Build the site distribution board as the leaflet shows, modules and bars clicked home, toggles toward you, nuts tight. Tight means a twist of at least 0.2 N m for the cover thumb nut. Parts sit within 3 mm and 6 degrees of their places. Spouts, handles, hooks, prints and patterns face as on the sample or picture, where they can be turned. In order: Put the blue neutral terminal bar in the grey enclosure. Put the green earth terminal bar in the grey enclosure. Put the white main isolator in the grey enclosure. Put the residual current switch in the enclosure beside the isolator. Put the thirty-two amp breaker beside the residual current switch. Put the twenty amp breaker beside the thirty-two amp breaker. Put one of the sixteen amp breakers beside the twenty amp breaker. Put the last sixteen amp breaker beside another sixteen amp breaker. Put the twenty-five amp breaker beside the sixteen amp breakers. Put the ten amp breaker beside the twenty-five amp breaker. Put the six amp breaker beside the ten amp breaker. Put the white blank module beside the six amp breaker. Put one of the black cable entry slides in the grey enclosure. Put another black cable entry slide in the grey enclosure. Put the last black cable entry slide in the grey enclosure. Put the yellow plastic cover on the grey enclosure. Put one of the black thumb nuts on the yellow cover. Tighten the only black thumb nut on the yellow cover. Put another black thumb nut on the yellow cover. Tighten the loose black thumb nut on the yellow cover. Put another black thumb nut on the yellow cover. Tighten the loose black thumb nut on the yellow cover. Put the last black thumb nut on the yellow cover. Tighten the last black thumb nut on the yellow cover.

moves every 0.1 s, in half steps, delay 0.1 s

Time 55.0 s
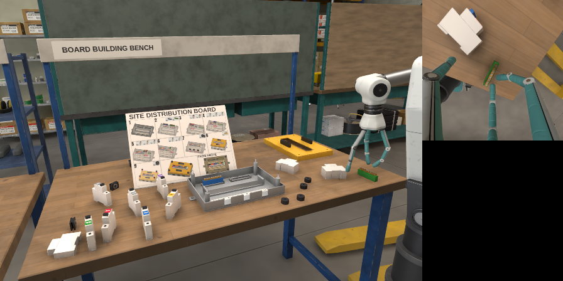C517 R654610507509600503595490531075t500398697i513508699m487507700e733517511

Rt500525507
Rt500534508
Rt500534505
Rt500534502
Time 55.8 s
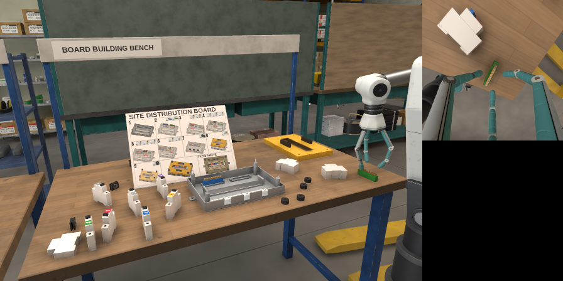C517 R654610507509600503595490531051t500471703i529517699m471516700e733517511

Rt500507497
hold
hold
R499500497502498501500
R499504497502496501500
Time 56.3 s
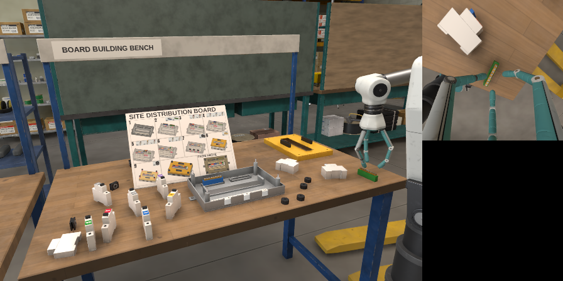C517 R654610507509600503595490531047t500478700i529517699m471516700e733517511

R501514498500492500500
R501522498500490500500
R501532498500490500500
R501536498e497502503
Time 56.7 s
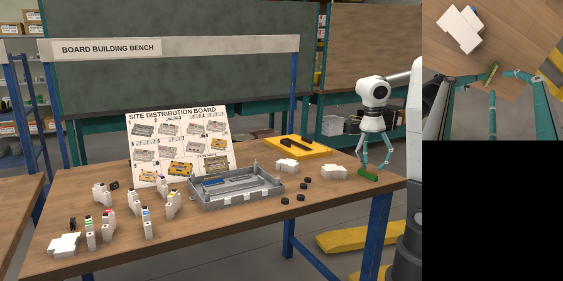C517 R654613508509600504593490535047t500478700i529517699m471516700e732517511

R499536497
R499532497
R497524497500498500500
R498514495
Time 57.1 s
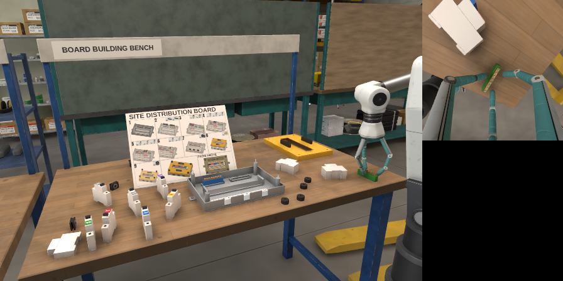C517 R654618508509600504593490536047t500478700i529517699m471516700e731517512

hold
hold
R499500497
hold
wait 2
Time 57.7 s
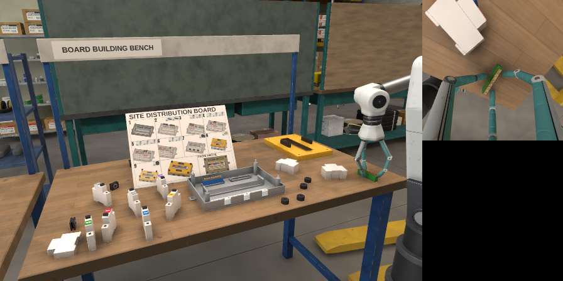C517 R654620507509600504592490537047t500478700i529517699m471516700e730517513

Rt500513500i490494500m512494500
Rt500526493i488493500
Rt500527491
Rt500529487i493495500m505495499
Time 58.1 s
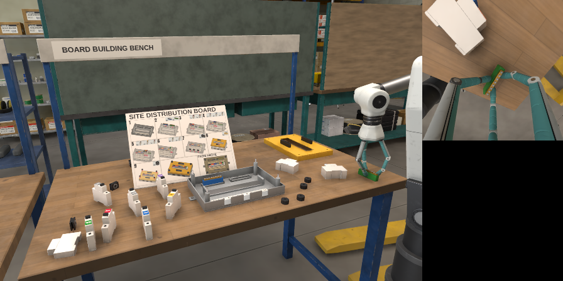C517 R654620507509600504592490537026t500494697i521516700m480516701e730517513

Rt500529486i490488498m508488497
Rt500528485i486480496m510480495
Rt500528485i486476495m512471492
Rt500528485
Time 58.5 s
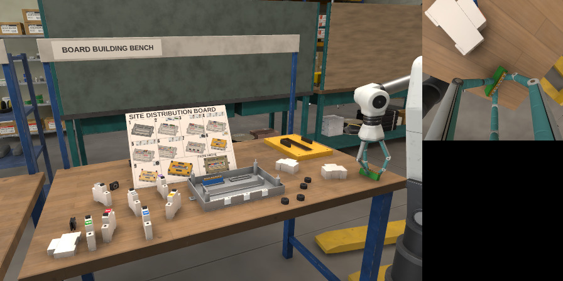C517 R654620507509600504592490537024t500499695i520519702m480518701e730517513

Ri488477494m512473492
hold
hold
R496484498
R490470498502498501500
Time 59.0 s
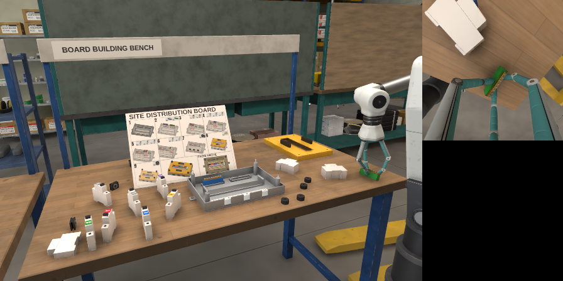C517 R654620507509600504592490537024t500498695i519519702m480517701e730517513

R473448497502490501500
R450434495504482502500
R413426495504468502500
R382430496505456502500
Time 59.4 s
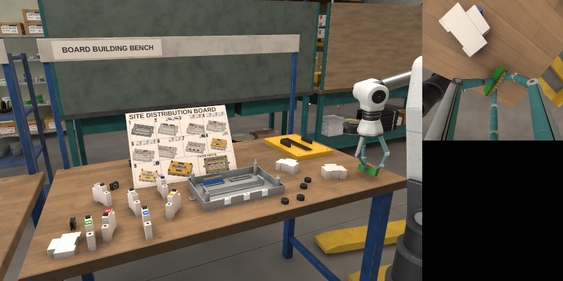C517 R649612508508600505590491542024t500498695i519519702m480517701e725514516

R356442496507448503500e359446567
R341456494510442502500
R330466494510438502500
R327474492510436502500
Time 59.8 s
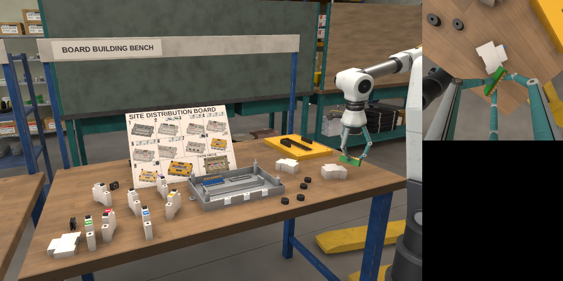C517 R627604508505599511575489565024t500498695i519519702m480517701e700506527

R327476492510436502500
R327478492513436501500e340472516
R327478492513438499500
R326480494513438499500
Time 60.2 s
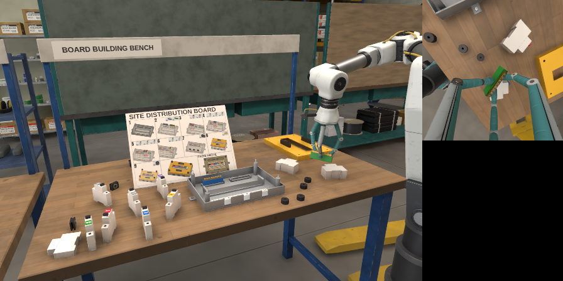C517 R600600508500598517549485586024t500498695i519519702m480517701e673501530

R326480494514438497500
R328480495517438496500
R328478495517436496500e361492468
R329480493518438495500e365490459
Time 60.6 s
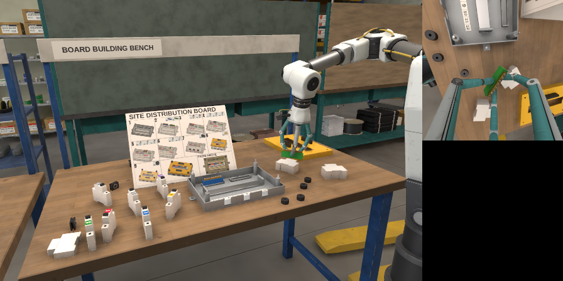C517 R572597508495597524518477596024t500498695i519519702m480517701e648499527

R330486494518438495500
R335496493518442493500
R352522494516448494500
R376552494515456496500
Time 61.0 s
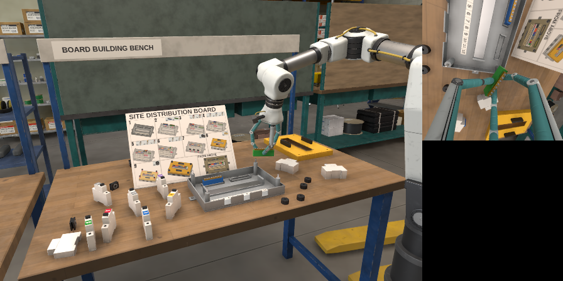C517 R545596508490595530485469594024t500498695i519519702m480517701e628500519

R413582495511468496500
R444596498508478497500
R470586498504488500500
R486566498
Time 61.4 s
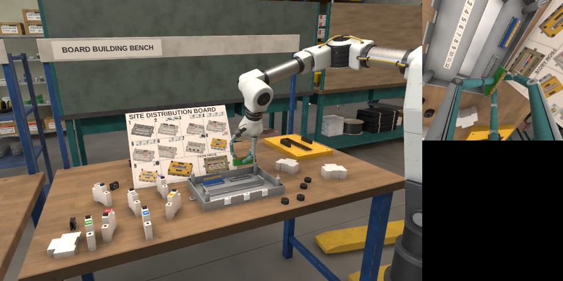C517 R531608508488593533468464588024t500498695i519519702m480517701e617509514

R495538496
R500518496
hold
hold
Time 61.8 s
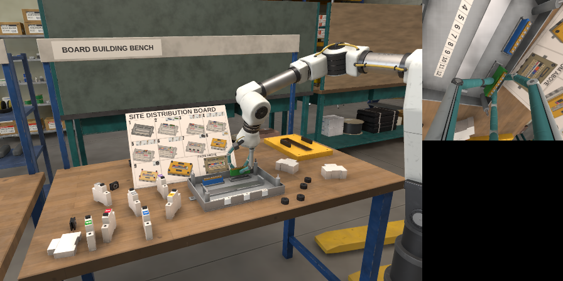C517 R530614508486593534467464587024t500498695i519519702m480517701e616512514

hold
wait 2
R500500500500498500500
R500502500498496499500
R499506502496494498500
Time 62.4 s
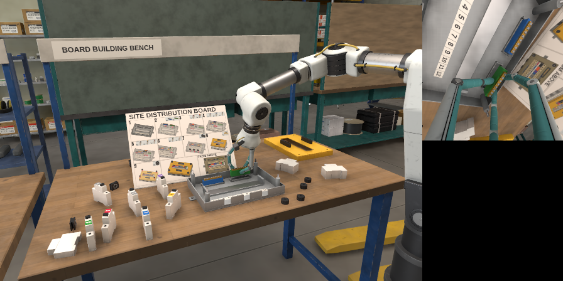C517 R530615508486593534467464587024t500498695i519519702m480517701e616512514

R499510502495492498500
R500516500
R501518498
R501518498
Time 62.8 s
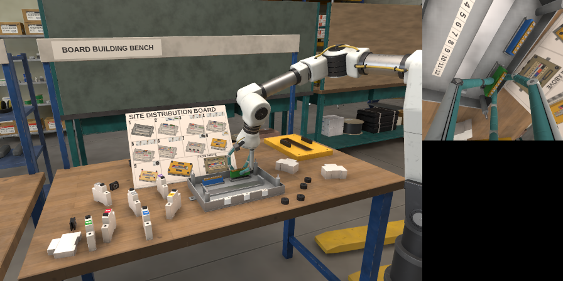C517 R530617508486594531463466587024t500498695i519519702m480517701e617514515

R499512497
R499506497
hold
hold
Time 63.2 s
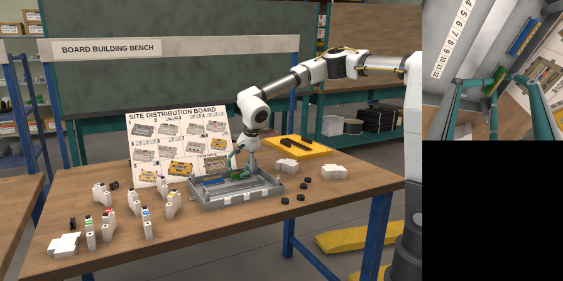C517 R530619508486594530463467587024t500498695i519519702m480516701e617515515

hold
R501500498
R501502498
R501508498
R501514498
R501522498
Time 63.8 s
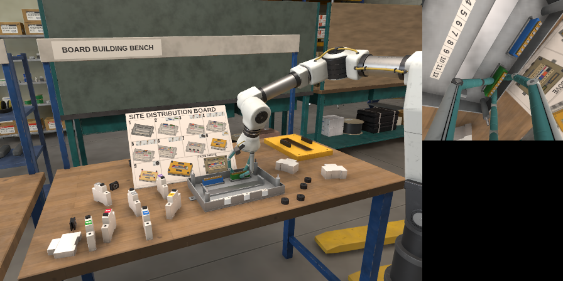C517 R530619508486594531463466587024t500498695i519519702m480517700e617516515

R501530498
R500534500
R500536500
hold
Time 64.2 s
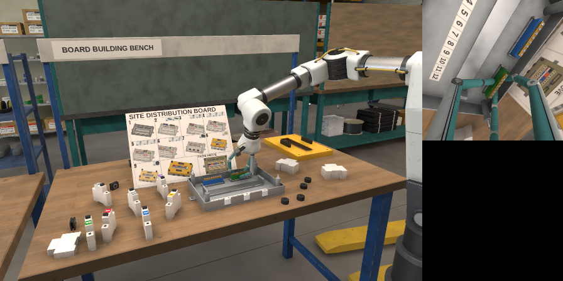C517 R530621508485594531463465586024t500500693i517521701m480519700e616517515

R498532504
R498524504
R498514504
R498504504
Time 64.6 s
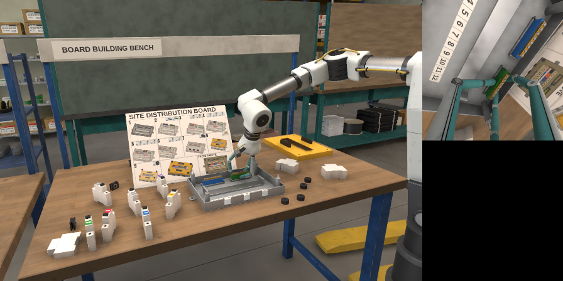C517 R530621508485594531463465586025t500502692i517522701m481520700e616517515

R498494504
R498492504
R499490502
R499492502
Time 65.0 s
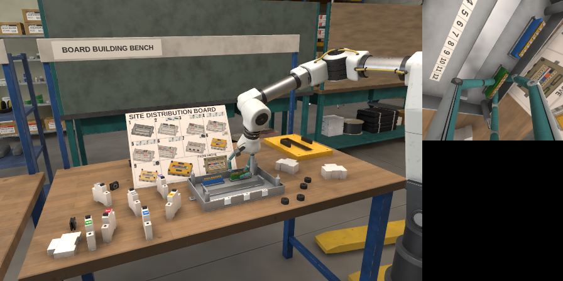C517 R530621508486594530463467587023t500500693i517520701m481519700e617516515

hold
hold
Rt500488500i521512500m479512500
Rt500485500i522513500m478513500
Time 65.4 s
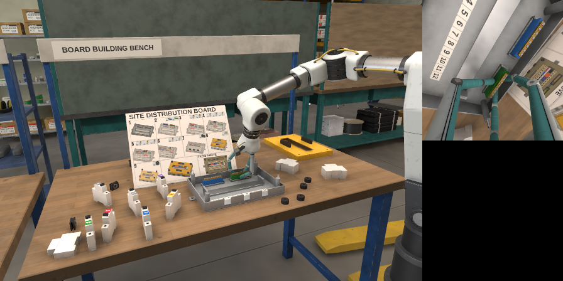C517 R530620508486594530463467587025t500498693i519520701m479518700e617516515

Rt500485500i523514501m477515501
Rt500492503i513506499m488506499
Rt500502502i504500498m491505498
Rt500506502i499496498m495504498
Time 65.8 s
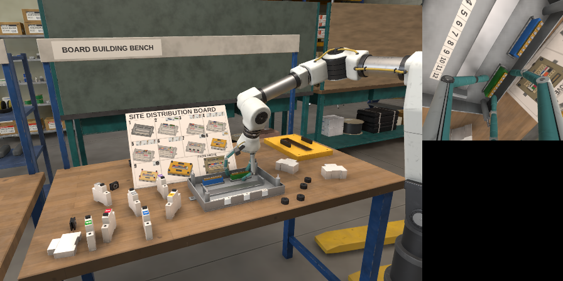C517 R530620508486594530463467587067t500484695i542532701m457528700e617516515

Rt500506500i494495499m501503499
Ri495497501m507503501
Ri497500501m511503502
Rt500501500m514502502
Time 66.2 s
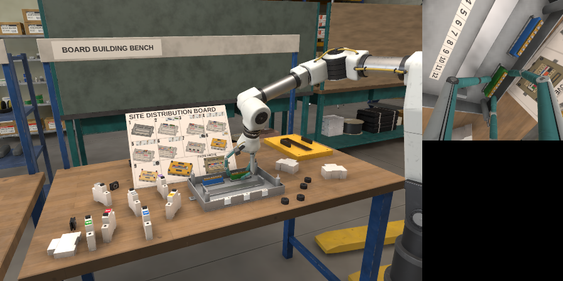C517 R530620508486594531463466587056t500490695i537528701m463527700e617516515

Rm511502502
Rm504502501
Rm494502500
Rm485503498
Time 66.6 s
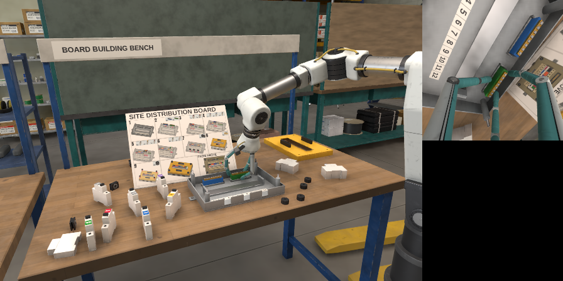C517 R530620508486594531463466587051t500491695i536528701m471527702e617516515

R499496497m480501496
R499486497m481501495
R501470498m487502496
R501440498500502500500m504501501
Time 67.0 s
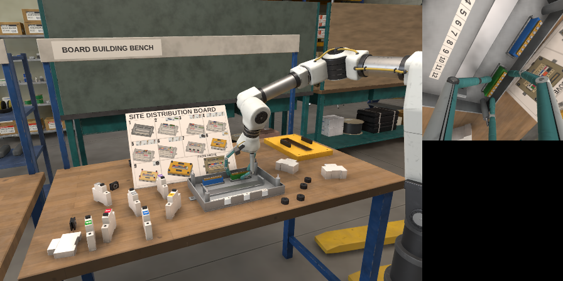C517 R530619508486594531463466587063t500491695i536528701m448527697e617515515

R504412500497504501500m516500504
R514388504491514507500m518500504
R526378509484528513500t500496502i502498500m507497502
R544388519472548520500t500494503i503497499m498496500e590458544
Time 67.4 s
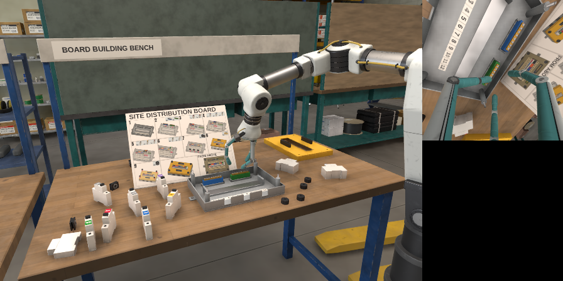C517 R532604509485595528469469590055t500489696i537528701m464527701e622507518

R560408526460564526500t500494503i503496499e617474553
R575440533450578529500m497498499e634506558
R582468538444588528500t500498501e645530557
R585488539439592526500e650548550
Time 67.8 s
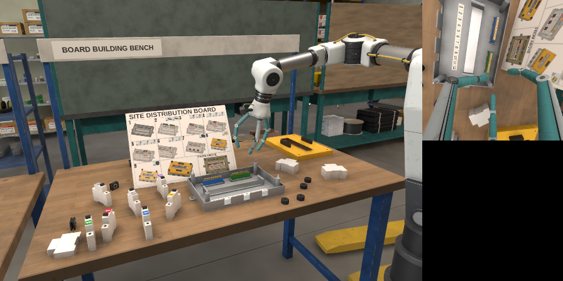C517 R542593513479597512509490599060t500483699i540524700m460524700e642505526

R587500540436594522500i501500500
R587508540434594517500
R587512540432592512500
R585516539428592506500
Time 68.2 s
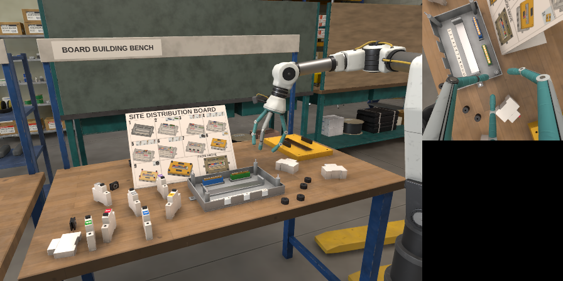C517 R555593519469595491556526579061t500483699i540524700m460523700e665514532

R587518540426590500500
R585518539424588495500
R587518540423586491500
R587518540421582485500e594544484
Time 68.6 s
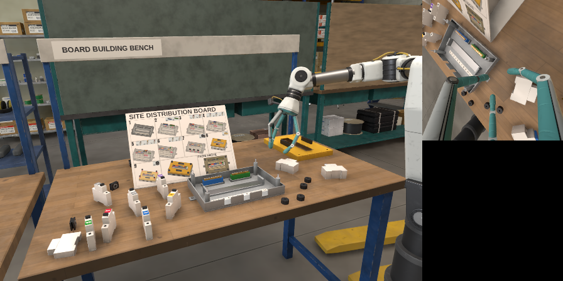C517 R568596524460587471583547529061t500483699i540524700m460523700e684524531

R587520540419580480500
R587520540416576477500
R585520539415574474500
R582528538417568470500
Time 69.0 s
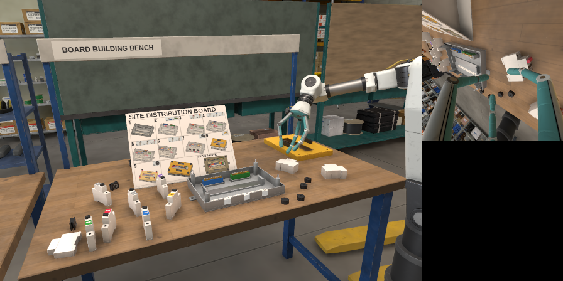C517 R581598529453575452588537471061t500483699i540524700m460523700e696530529

R575536533423560471500
R560548526435546474500
R547554518451534478500
R528550510469520486500
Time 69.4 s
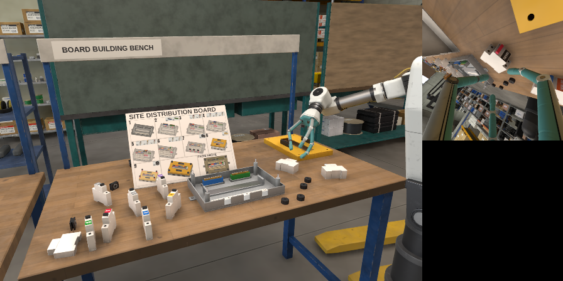C517 R591604533448561440578507438061t500483699i540524700m460523700e701537526

R514542502
R505526498
hold
hold
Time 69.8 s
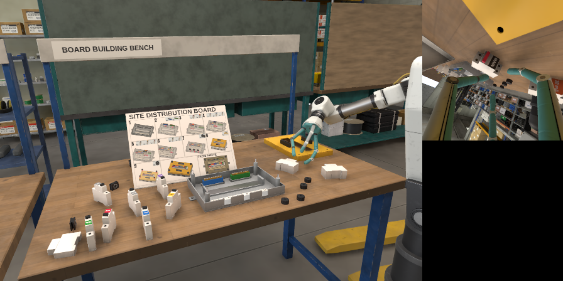C517 R593610534447558439576500435061t500483699i540524700m460523700e700540526

hold
hold
Rt500486501i490494500m511493500
Rt500474503i482489502m517490502
Rt500474502i483490502m517490502
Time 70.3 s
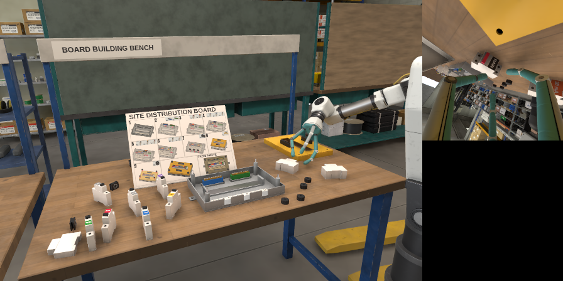C517 R593610534447559439576500435056t500468701i531518701m470517700e700540526

Rt500476499i483490500m517490500
Rt500482498i481489498m519489498
hold
hold
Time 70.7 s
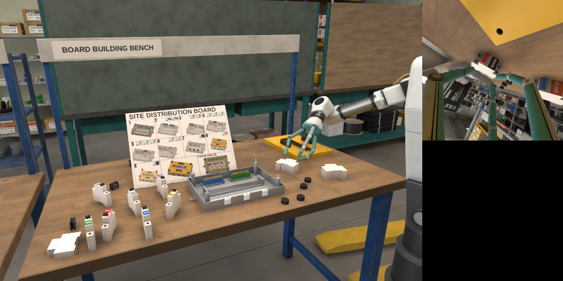C517 R593610534447559439576500435039t500441700i508505700m492505700e700540526

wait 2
R499502497
R499508497500502500500
R500520496
R500530496
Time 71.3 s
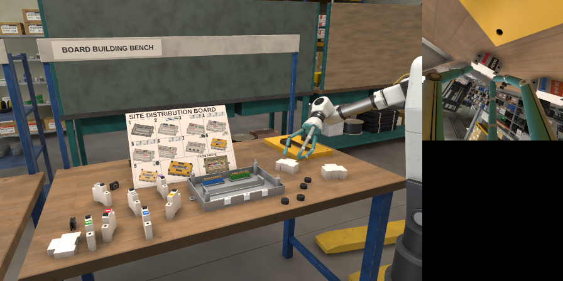C517 R593611534447559439575500434036t500440700i506504700m494503700e700540526

R500536496
R499538497
R498534499
R496526500
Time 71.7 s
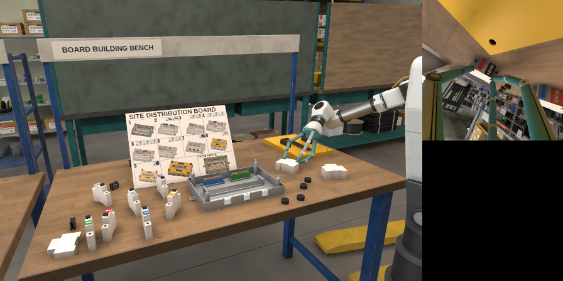C517 R593616534447558439575500434036t500440700i506504700m494503700e698543526

R495514502
R495506502
hold
hold
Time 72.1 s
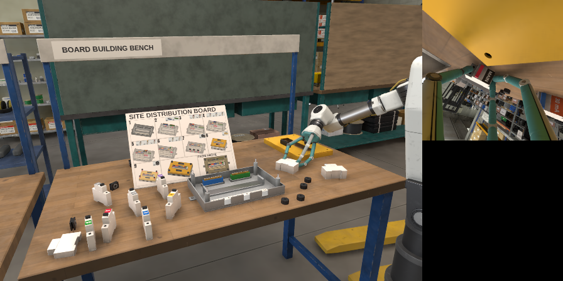C517 R592619535446558439575500434036t500440700i506504700m494504700e697545526

Ri499499500m501499500
Rm502499500
R499498497i499498499
Ri499499500
Ri499500500m500500499
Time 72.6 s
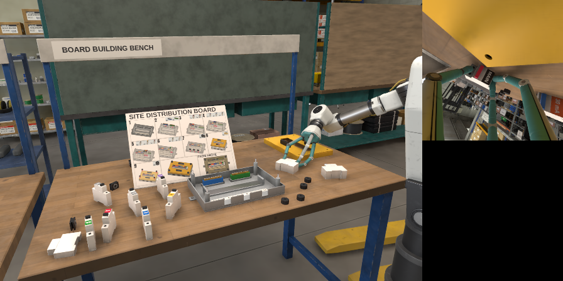C517 R592619535446559439575500434035t500440700i506503700m495503700e697545526

hold
Rt500513500i497499498m503499498
Rt500524500
hold
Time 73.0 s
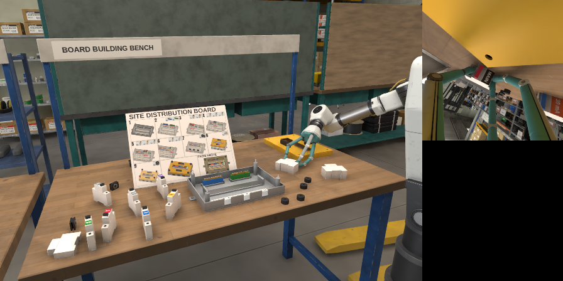C517 R592619535446559439575500434029t500450700i505504699m495504699e697545526

Rt500527498i496497498m503497499
Rt500531495i494492496m505491497
Rt500532494i492486494m508485495
Rt500532493i491478491m510477492
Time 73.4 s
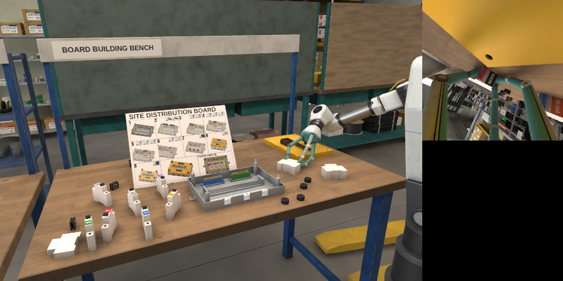C517 R592619535446559439575500434030t500458700i505510700m495510700e697545526

Ri489470489m512470489
Ri486468487m514468487
hold
hold
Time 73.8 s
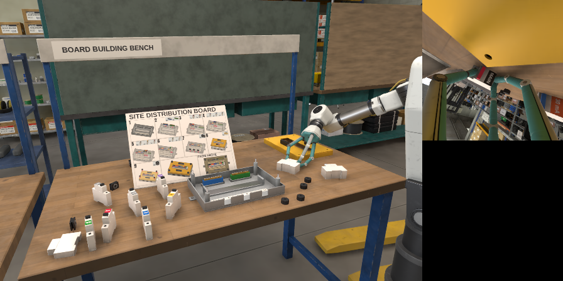C517 R592619535447559439575500434027t500453700i505504699m495505699e697545526

hold
R497486497e500492500
R494472493504498502500e504484502
R480450487512492507500e505474504
R462432477521484516500
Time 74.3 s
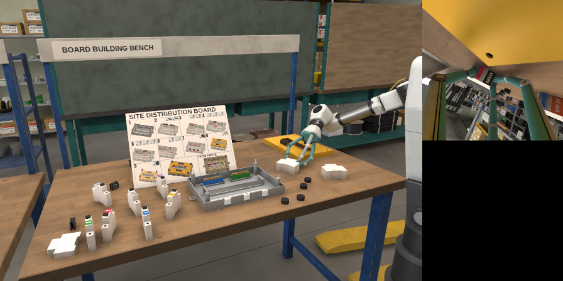C517 R592618534447559439575501434027t500452700i505504698m496504699e697542526

R438416462537470529500
R413410449550458539500
R392416438562448549500
R380428430570440555500
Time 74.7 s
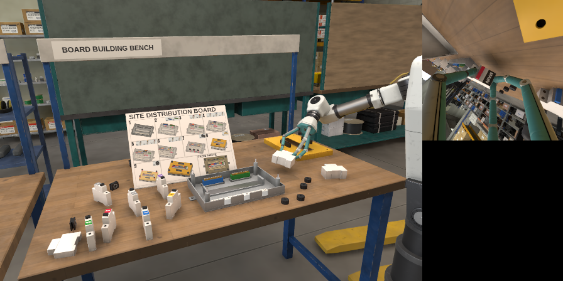C517 R582606529447563443583525450027t500452700i505504698m496504699e696538528

R374442428574436554500e441484516
R371452426576432555500
R372462424578432551500
R370470424576430551500
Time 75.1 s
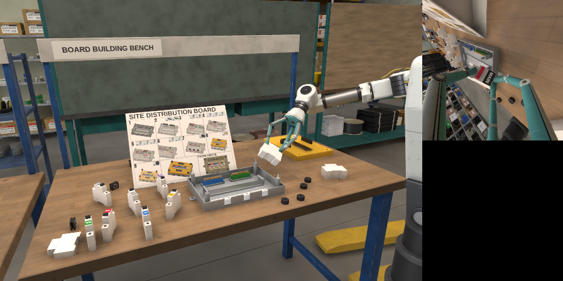C517 R563598519446569451580560497027t500452700i505504698m496504699e685536530

R372474424578428547500
R372478424577426544500
R371480426577426543500e384484500
R372484424578424541500
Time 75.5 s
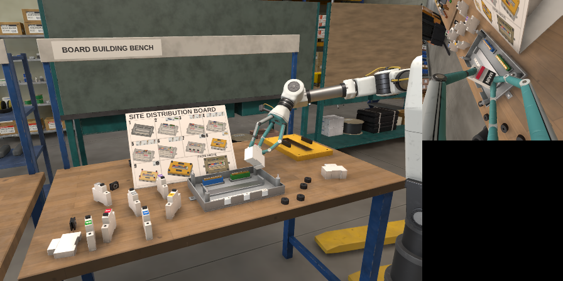C517 R542595508446574460553567551027t500452700i505504698m496504699e668534531

R372488424577422538500
R372490424578422536500
R372496424578422532500
R374502428575424528500
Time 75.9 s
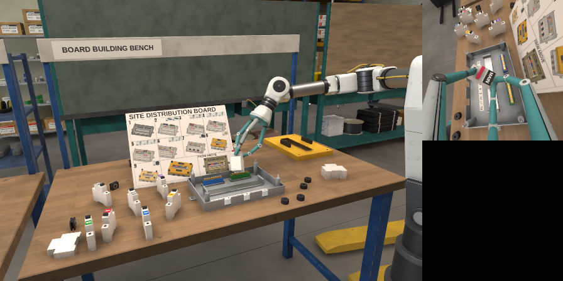C517 R522594498446578469511543589027t500452700i505504698m496504699e647531528

R391510435566432524500
R408514445555442520500
R436516461540460513500
R461514474526474509500
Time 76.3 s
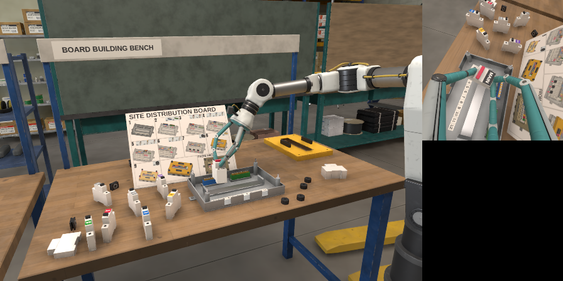C517 R505596489446581477473509596027t500452700i505504698m496504699e630530522

R480510485
hold
R498500495502498501500
hold
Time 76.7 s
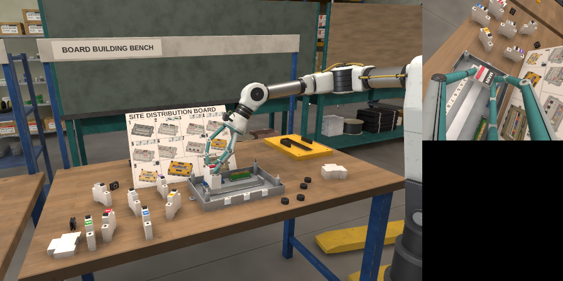C517 R501598487445581479465500594027t500452700i505504698m496504699e628530521

hold
hold
R501496498
hold
R503496499
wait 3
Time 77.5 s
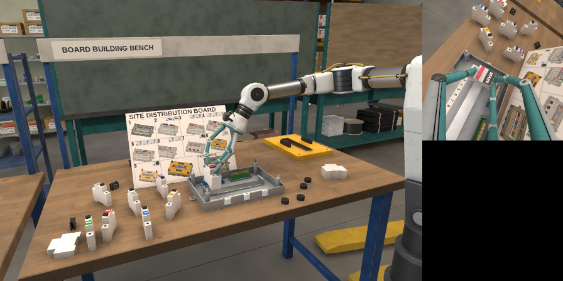C517 R502598487445581479465500594027t500452700i505504698m496504699e628530521

hold
R499502497499500497500
R496508498498500495500
R495518498496500494500
R493524497
